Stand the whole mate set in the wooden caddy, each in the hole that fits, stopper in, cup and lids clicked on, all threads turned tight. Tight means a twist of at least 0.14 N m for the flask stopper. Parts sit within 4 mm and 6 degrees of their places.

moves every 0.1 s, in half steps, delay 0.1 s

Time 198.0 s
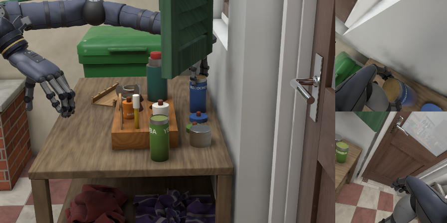C521 R433590492500600500596500472087t516496625i521597625m504598625r488598621l472598606e354548438 L525620645500600500452500412055t515488624i524419625m506418625r490460562l479461557e437560649

L500496498500502500500r500500497l500500498
L497476494500506500500
L495456491500512500500r500499497l500499498
L489444479500524500500
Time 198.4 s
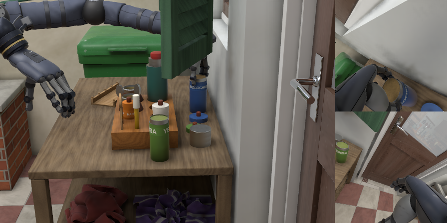C521 R433590492500600500596500472087t516496624i521597625m504598625r488598621l472598606e354548438 L525618644500600500450500413055t515489624i524419626m506418626r491460559l479460554e437559650

L484444470500536500500e479464541
L479450463500546500500r499499499l500499499e474466548
L474458459498552500500e473476550
L472462459498556500500e471484551
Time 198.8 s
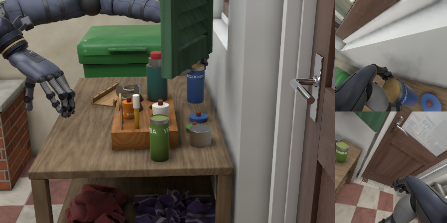C521 R433590492500600500596500472087t516496625i521597625m504598625r488598621l472598606e354548438 L522607638500600501430500429055t515489624i524419626m506418626r490459557l479459552e433552659

L470466462500556500500r500499499l500499499e472492546
L466470462500556500500e472490542
L465474466498556500500
L463478469498556500500
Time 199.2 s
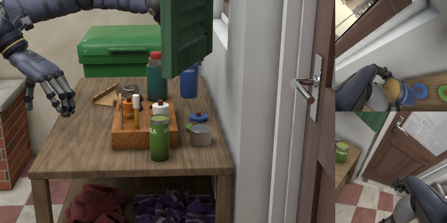C521 R433590492500600500596500472087t516496625i521597625m504598625r488598621l472598606e354548438 L515600629500600501407501464055t515489624i524419626m506419626r490458556l478458551e426549669

L462480473500556500500
L460482475500556502500
L459486478498556502500
L457494480498556500500
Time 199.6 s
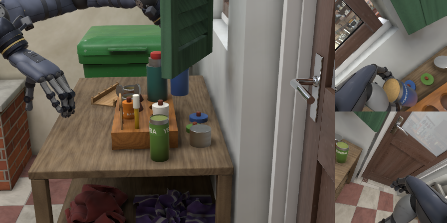C521 R433590492500600500596500472087t516496624i521597625m504598625r488598621l472598606e354548438 L507595623500600501400500507055t515489624i524419626m506419626r490458556l478458551e420550677

L455502482498556500500
L453510484500554500500e475508526
L454518488500552500500
L460524491500542502500
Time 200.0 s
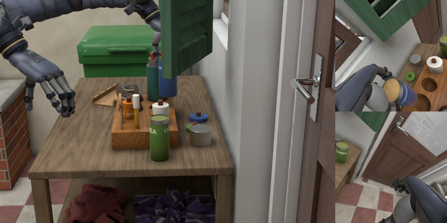C521 R433590492500600500596500472087t516496625i521597625m504598625r488598621l472598606e354548438 L497596619501600500412500547055t515489624i524419626m506419626r490458556l478458551e415552683

L469528494498532502500
L481528497498520500500
L492526499500510500500
L496516501
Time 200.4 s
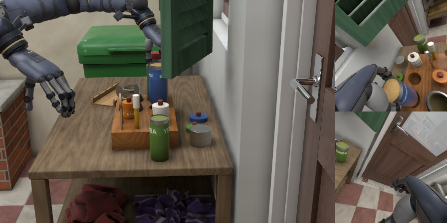C521 R433590492500600500596500472087t516496624i521597625m504598625r488598621l472598606e354548438 L490602617500600500427500568055t515489624i524419626m506419626r490458556l478458551e412556686

hold
hold
hold
L502498500
L502500500
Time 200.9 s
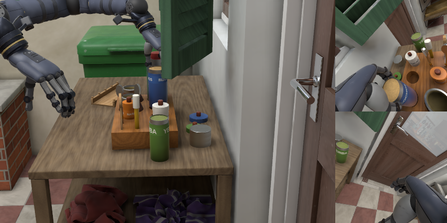C521 R433590492500600500596500472087t516496624i521597625m504598625r488598621l472598606e354548438 L490604618500600500428500569055t515489624i524419626m506419626r490458556l478458551e412556686

L502502500
L500506500
L500508500
L498510500
